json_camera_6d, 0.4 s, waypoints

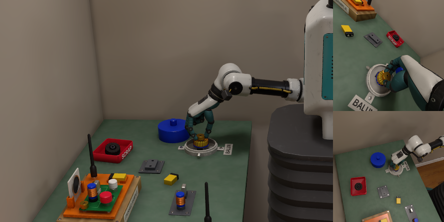R 114 80 1844, 7 93 37, -100 4 6, 19, tips 13 30 124, 24 64 125, 6 64 125, -9 40 58, -21 40 53. Base. Camera 827, -6 -92 -38
{"arm": {"position": [0.114, 0.080, 1.844], "rotation": [-0.042, 0.374, -0.926, -0.997, 0.045, 0.063], "gripper": 0.019, "thumb": [0.013, 0.030, 0.124], "index": [0.024, 0.064, 0.125], "middle": [0.006, 0.064, 0.125], "ring": [-0.009, 0.040, 0.058], "little": [-0.021, 0.040, 0.053]}, "base": [0.000, 0.000, 0.000]}

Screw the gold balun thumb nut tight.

{"arm": {"position": [0.114, 0.081, 1.842], "rotation": [-0.733, 0.297, -0.612, -0.678, -0.234, 0.697], "gripper": 0.004, "thumb": [0.019, 0.053, 0.117], "index": [0.022, 0.051, 0.121], "middle": [0.005, 0.052, 0.120], "ring": [-0.009, 0.040, 0.058], "little": [-0.021, 0.040, 0.052]}, "base": [0.000, 0.000, -0.001]}
